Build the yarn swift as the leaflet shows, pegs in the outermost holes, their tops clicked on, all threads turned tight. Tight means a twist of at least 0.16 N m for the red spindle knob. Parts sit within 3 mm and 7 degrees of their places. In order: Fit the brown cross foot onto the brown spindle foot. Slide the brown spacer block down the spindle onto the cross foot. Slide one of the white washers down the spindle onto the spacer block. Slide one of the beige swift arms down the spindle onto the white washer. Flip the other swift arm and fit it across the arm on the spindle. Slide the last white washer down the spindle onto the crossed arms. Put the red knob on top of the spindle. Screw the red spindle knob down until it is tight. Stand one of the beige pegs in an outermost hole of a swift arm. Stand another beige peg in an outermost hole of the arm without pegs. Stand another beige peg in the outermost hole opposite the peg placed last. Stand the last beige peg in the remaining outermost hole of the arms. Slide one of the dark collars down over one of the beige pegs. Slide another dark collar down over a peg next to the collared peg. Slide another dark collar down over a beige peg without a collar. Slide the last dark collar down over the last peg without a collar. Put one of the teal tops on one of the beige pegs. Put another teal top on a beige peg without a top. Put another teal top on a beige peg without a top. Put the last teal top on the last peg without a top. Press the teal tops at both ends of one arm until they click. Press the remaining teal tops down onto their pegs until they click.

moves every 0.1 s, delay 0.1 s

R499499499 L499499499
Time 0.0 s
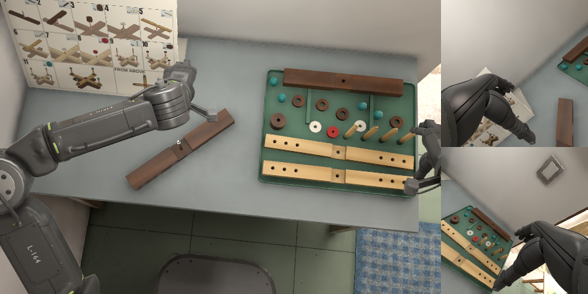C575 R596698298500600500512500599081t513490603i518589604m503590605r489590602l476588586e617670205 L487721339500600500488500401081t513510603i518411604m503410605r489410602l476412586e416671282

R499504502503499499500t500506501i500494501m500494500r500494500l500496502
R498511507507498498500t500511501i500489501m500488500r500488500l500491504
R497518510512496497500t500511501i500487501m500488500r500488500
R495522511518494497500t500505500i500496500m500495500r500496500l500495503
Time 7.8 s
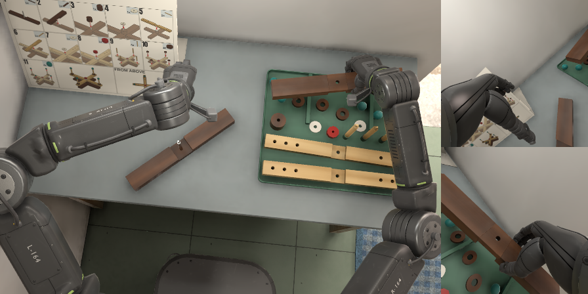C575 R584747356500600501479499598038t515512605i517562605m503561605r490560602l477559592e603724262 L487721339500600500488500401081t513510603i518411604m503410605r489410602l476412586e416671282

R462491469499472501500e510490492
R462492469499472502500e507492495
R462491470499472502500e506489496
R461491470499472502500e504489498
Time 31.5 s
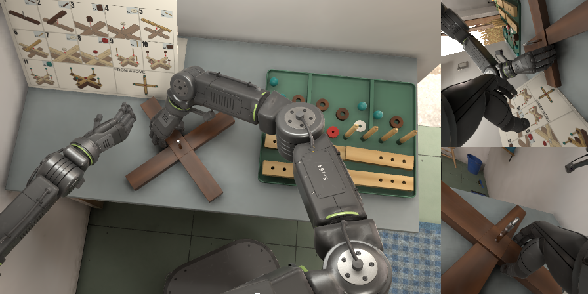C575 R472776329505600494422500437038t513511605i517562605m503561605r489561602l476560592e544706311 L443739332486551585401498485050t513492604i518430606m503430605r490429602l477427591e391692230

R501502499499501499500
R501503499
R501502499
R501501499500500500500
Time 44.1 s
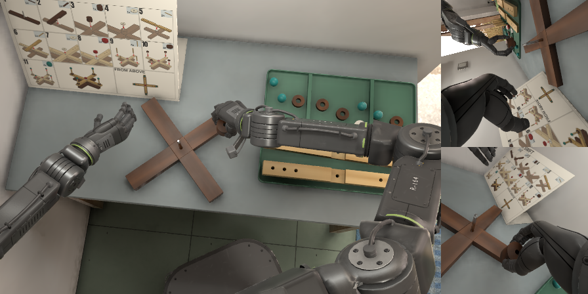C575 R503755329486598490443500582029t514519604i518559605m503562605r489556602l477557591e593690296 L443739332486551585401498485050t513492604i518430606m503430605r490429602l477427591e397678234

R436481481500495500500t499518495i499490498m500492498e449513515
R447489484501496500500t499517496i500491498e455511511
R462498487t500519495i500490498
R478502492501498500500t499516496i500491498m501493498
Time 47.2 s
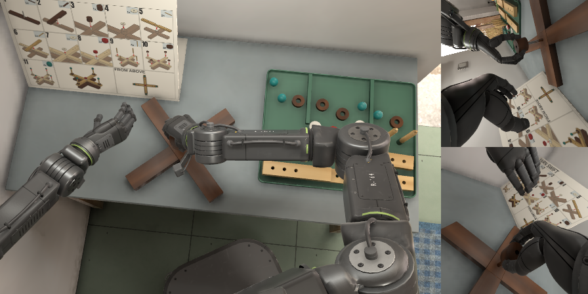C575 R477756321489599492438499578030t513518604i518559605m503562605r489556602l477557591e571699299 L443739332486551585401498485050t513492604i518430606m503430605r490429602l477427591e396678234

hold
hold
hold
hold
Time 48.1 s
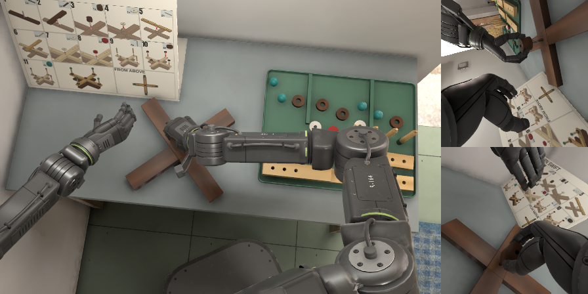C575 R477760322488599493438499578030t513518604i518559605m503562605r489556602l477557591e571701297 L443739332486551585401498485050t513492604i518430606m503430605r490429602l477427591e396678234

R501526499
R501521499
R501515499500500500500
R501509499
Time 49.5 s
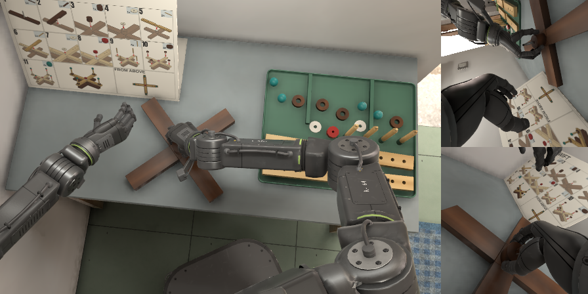C575 R477771322489599492438499578034t513516605i518561606m503564606r489558602l477559591e568705294 L443739332486551585401498485050t513492604i518430606m503430605r490429602l477427591e396678234

Rt500490500i500511500m500510500r500515500l500515500
Rm500507500
Rm500503500
hold
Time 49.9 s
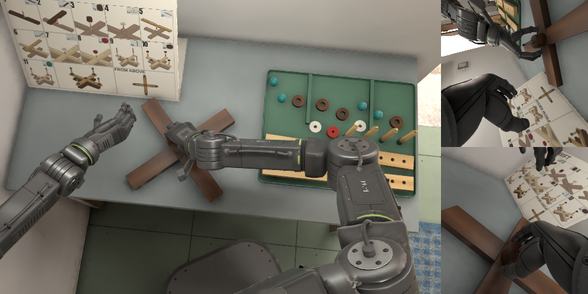C575 R477771322489599492438499578053t513507605i518571606m503573606r489572602l477573592e568705294 L443739332486551585401498485050t513492604i518430606m503430605r490429602l477427591e396678234

Rl500501500
R501498499
R501489499e501494506
R501478499
R501471499
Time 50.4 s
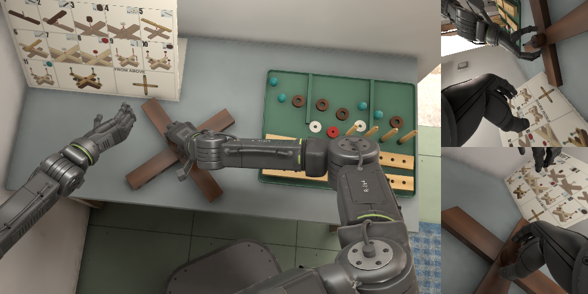C575 R477770322489599492438499578054t513505605i518572606m503573606r489573602l477575591e568704295 L443739332486551585401498485050t513492604i518430606m503430605r490429602l477427591e396678234

R500471499
R500478500
hold
hold
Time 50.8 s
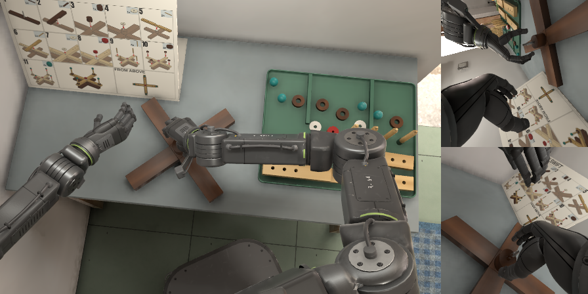C575 R477762322488599492438499578054t513505605i518572606m503573606r489573602l477575591e570701297 L443739332486551585401498485050t513492604i518430606m503430605r490429602l477427591e397678234

R501498499
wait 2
Ri499501500
Rt500499500i499503500m500495499r501499500
Rt500494500i498508500m500484491r501487497l501494501
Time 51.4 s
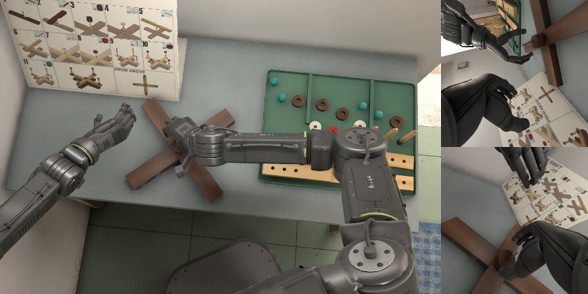C575 R477761322489599492438499578055t513505605i518573606m503573606r489573602l477575591e571701297 L443739332486551585401498485050t513492604i518430606m503430605r490429602l477427591e397678234

Rt499488499i496513499m501468475r501470484l503476498
Rt500486498i496513498m502471463r502464465l506459480
Rm501483468r502475461l504467464
Rr501491474l502484465
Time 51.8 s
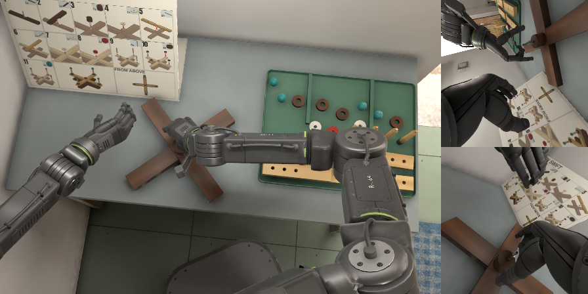C575 R477761322489599492438499578057t513493604i514587604m504539574r491537576l481539581e571701297 L443739332486551585401498485050t513492604i518430606m503430605r490429602l477427591e396678234

Rt500498500l500498479
Rr500500498l500500494
Rt500505501i500495501r500500496l500501496
R507495501500498500500t500510499i499489497
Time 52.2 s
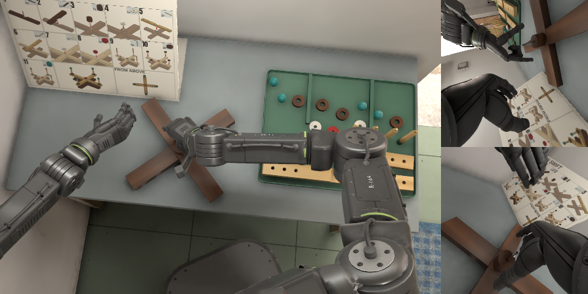C575 R477761322489599492438499578060t513489603i513588604m505537563r491533559l482532553e571701297 L443739332486551585401498485050t513492604i518430606m503430605r490429602l477427591e396678234

R516490503500494499500t500514494i500484489
R531491510501488499500t500513488i500487487
R546495518501483498500t500511488i501490491
R556502526502478498500t500506493i500497497e539462514
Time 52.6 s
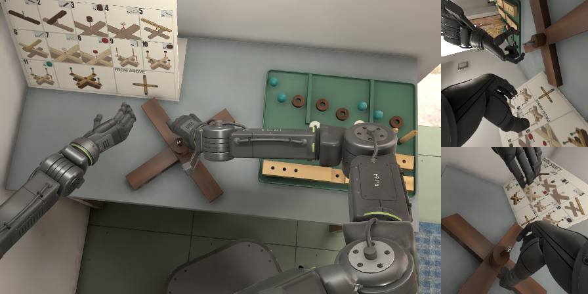C575 R482759323490599492432499573034t513507596i513570593m505537563r491533555l482533550e574698299 L443739332486551585401498485050t513492604i518430606m503430605r490429602l477427591e396678234

R560505533502476498500t500503497i500497499
R561507536502475498500t500501500
R562507537502475498500t500502499
R564506533502476499500
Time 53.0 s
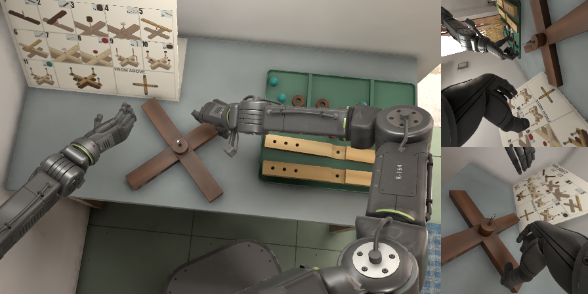C575 R500761332495600492416500553028t513511591i513566591m505537563r491533555l482533550e586687303 L443739332486551585401498485050t513492604i518430606m503430605r490429602l477427591e396678234

R567506529503476499500
R570505520504476500500
R571506510504476500500
R572506499503476500500
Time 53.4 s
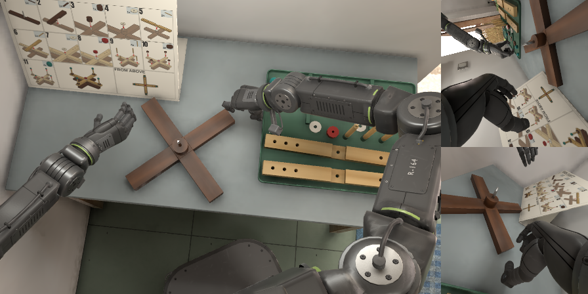C575 R521764341499600494405501530026t513513590i513566591m505537563r491533555l482533550e593676305 L443739332486551585401498485050t513492604i518430606m503430605r490429602l477427591e396678234

R572506492503476500500
R572506489503476500500
R572507487503476500500
R571508489503477500500
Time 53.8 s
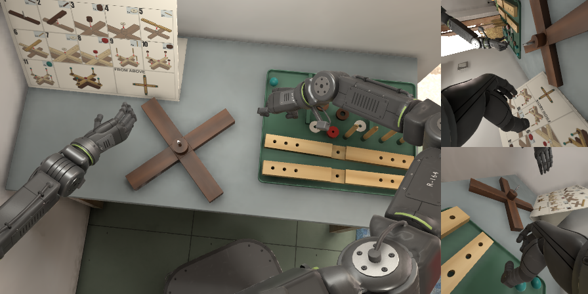C575 R544766340500600497400500506026t513513590i513566591m505537563r491533555l482533550e603677297 L443739332486551585401498485050t513492604i518430606m503430605r490429602l477427591e396678234

R569510492503477500500e510500490
R558513495502481500500
R543516498502485500500
R525513499501491500500
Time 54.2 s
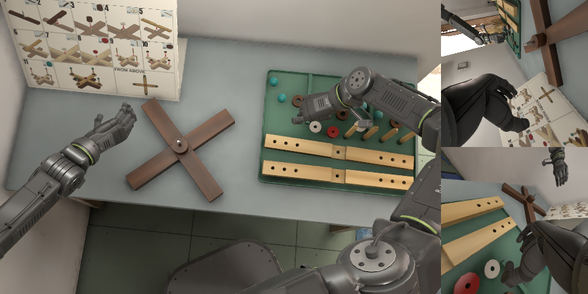C575 R564769337500600499401500483026t513513590i513566591m505537563r491533555l482533550e607677292 L443739332486551585401498485050t513492604i518430606m503430605r490429602l477427591e397678234

hold
R504503499
hold
hold
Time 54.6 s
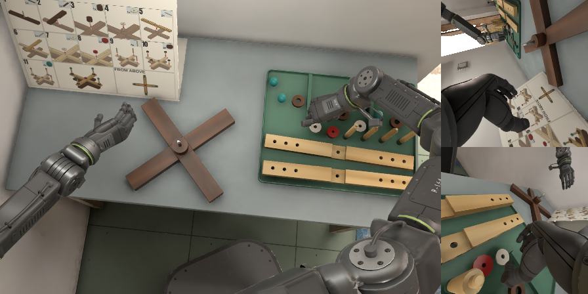C575 R569772338500600500403500477026t513513590i513566591m505537563r491533555l482533550e606680292 L443739332486551585401498485050t513492604i518430606m503430605r490429602l477427591e397678234

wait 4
R499499500
hold
hold
R499499499
hold
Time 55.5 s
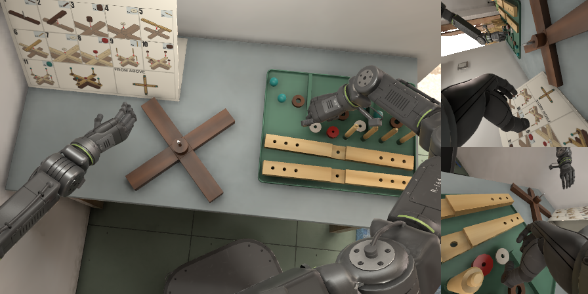C575 R568772338500600500403500477026t513513590i513566591m505537563r491533555l482533550e606680293 L443739332486551585401498485050t513492604i518430606m503430605r490429602l477427591e397678234

hold
R499505498
R499512498500499499500
R499519498
R499523498
R499522498
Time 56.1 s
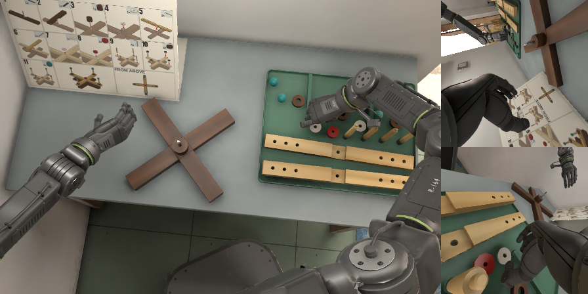C575 R568775338500600500403500477026t513513590i513566591m505537563r491533555l482533550e604682293 L443739332486551585401498485050t513492604i518430606m503430605r490429602l477427591e397678234

R499518498
R499511498
R500505499
hold
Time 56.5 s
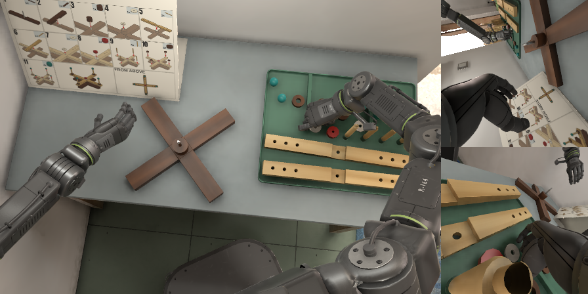C575 R568781337500600500403500476026t513513590i513566591m505537563r491533555l482533550e600687293 L443739332486551585401498485050t513492604i518430606m503430605r490429602l477427591e397678234

hold
hold
Rt500502500i500497500
Rt500504500i500495500
hold
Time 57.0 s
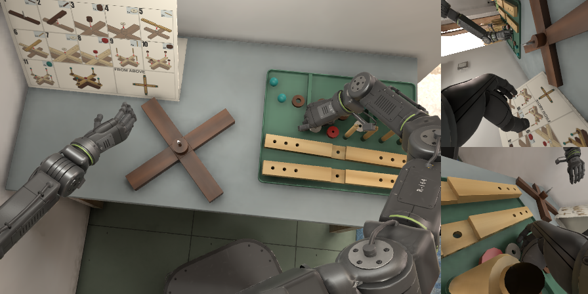C575 R568782338501600500403500476024t513514590i513564591m505537563r491533555l482533550e599687293 L443739332486551585401498485050t513492604i518430606m503430605r490429602l477427591e397678234

Rt501503500i501495500
Ri501495500
Rt501502500
Rt500501500
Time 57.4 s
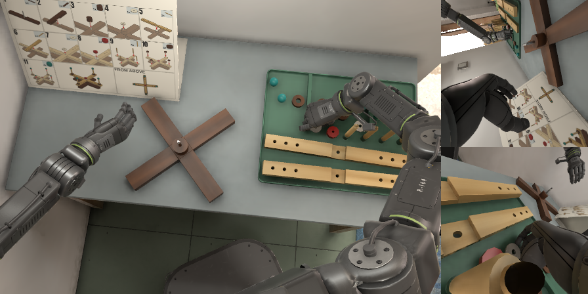C575 R568782338501600500403501476018t514517590i514558591m505537563r491533555l482533550e599687293 L443739332486551585401498485050t513492604i518430606m503430605r490429602l477427591e397678234

Rm500500499
Rt500503499i500496499m500500497r500500498l501500498
hold
Rt500504499i500495499m501500497r500500497
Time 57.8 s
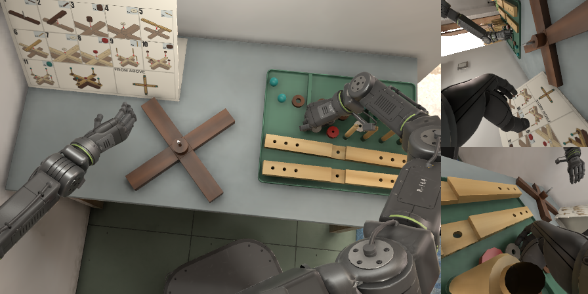C575 R568782338501600500403501476016t514518591i514558591m505537561r491533554l482533549e599687293 L443739332486551585401498485050t513492604i518430606m503430605r490429602l477427591e397678234

Rt500503499m501500497l501500498
Ri501496499r500500498
Ri501495499m500500497r500500498l500500498
hold
R499498499m500500498r500501498l500501498
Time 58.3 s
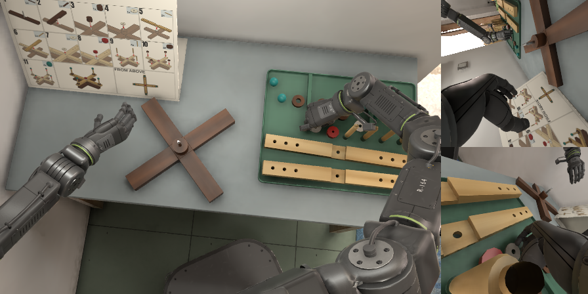C575 R568782338501600500403501476016t514519591i514558592m506537557r492533551l482533546e600687293 L443739332486551585401498485050t513492604i518430606m503430605r490429602l477427591e397678234

R499490499t500503498m500501498
R497479498
R486467497499499500500t500502499r500501499
R470460494498499500500t500502500m500500501r500501500e515473504
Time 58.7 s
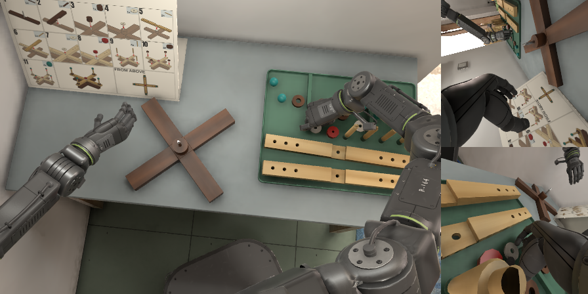C575 R568780338501600500403501476013t514520590i515555591m506538555r492534550l482534545e601685293 L443739332486551585401498485050t513492604i518430606m503430605r490429602l477427591e397678234

R452462491497498500500t500502500i500498500m500499502l500500501e506478509
R450471490497498499500t500504501i500497501m500499508r500499506l500499506
R463482492t500504501i500496501r500499506
R480491496498499500500t500504501i500496501
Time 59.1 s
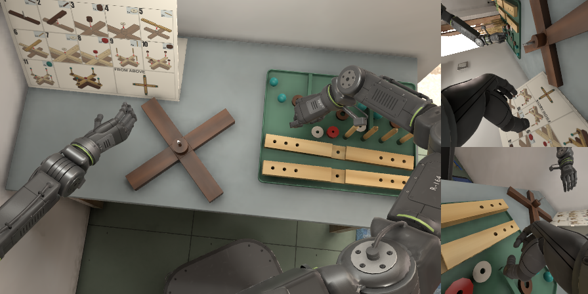C575 R557769336501600498403501475008t514523590i515552591m506537558r492534551l482533546e605678295 L443739332486551585401498485050t513492604i518430606m503430605r490429602l477427591e396678234

Rt500504500i500495500
Ri500495500
Rt501503500i501495500
Rt500504500
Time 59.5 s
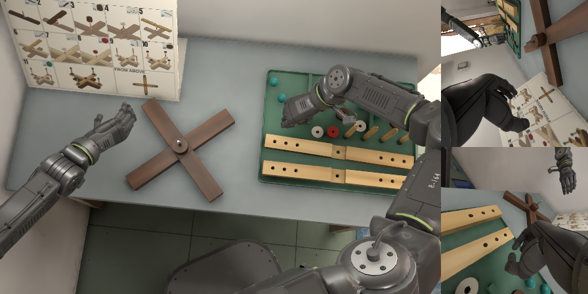C575 R552767335502600496403501474001t514528591i516546592m506537562r492534555l482533550e604678296 L443739332486551585401498485050t513492604i518430606m503430605r490429602l477427591e396678234

R500499499t500502500i500501500
R505497505t500495500i499511500
R514493514501500500500t500489500i498517499
R524488526t499484500i498519500
